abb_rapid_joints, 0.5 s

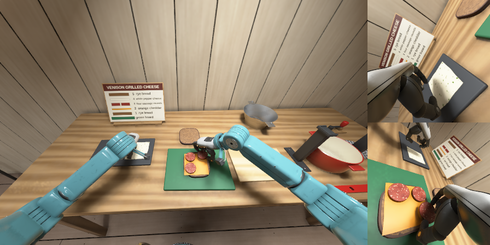R joints 51 25 -58 97 49 -65 3, 489 -32 48, 0 0 -100, 59 81 0, 28, tips 16 18 107, 16 77 108, 6 44 73. L joints 22 36 -28 121 0 -96 36, 464 310 61, 1 34 -94, -98 -18 -7, 24, tips 16 -20 107, 16 -74 108, 6 -44 74. Torso joints 349. Base. Camera 138 12 553, 75 10 -66, 14 -99 0
T_ROB_R: MoveAbsJ [51.4,24.6,-57.9,97.1,49.4,-65.4,3.2], vmax, fine, tool0;
T_ROB_R: g_MoveTo 28.0;
T_ROB_R: Set_thumb [15.8,17.5,106.7];
T_ROB_R: Set_index [16.0,77.3,107.6];
T_ROB_R: Set_middle [6.2,43.8,72.5];
T_ROB_L: MoveAbsJ [22.0,35.8,-28.1,120.9,-0.3,-96.3,35.9], vmax, fine, tool0;
T_ROB_L: g_MoveTo 23.6;
T_ROB_L: Set_thumb [16.4,-20.1,106.8];
T_ROB_L: Set_index [16.4,-73.7,107.7];
T_ROB_L: Set_middle [6.5,-43.7,74.2];
Set_torso [348.8];
Set_base [0.0,0.0,0.0];

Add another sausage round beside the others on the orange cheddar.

T_ROB_R: MoveAbsJ [49.7,23.8,-58.6,94.9,48.3,-62.6,2.1], vmax, fine, tool0;
T_ROB_R: g_MoveTo 33.0;
T_ROB_R: Set_thumb [14.8,13.3,109.8];
T_ROB_R: Set_index [14.9,80.5,110.8];
T_ROB_R: Set_middle [6.2,43.8,74.5];
T_ROB_L: MoveAbsJ [22.0,35.9,-28.1,120.9,-0.2,-96.2,36.0], vmax, fine, tool0;
T_ROB_L: g_MoveTo 23.9;
T_ROB_L: Set_thumb [16.3,-19.9,106.8];
T_ROB_L: Set_index [16.5,-73.9,107.6];
T_ROB_L: Set_middle [6.5,-43.9,74.2];
